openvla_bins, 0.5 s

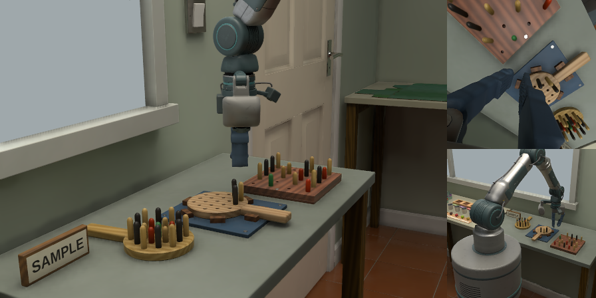R 33 23 1106, 2 97 24, 1 24 -97, 16. Base. Camera 1200, -2 -97 -25

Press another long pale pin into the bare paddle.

152 123 184 129 142 132 47 128 128 128
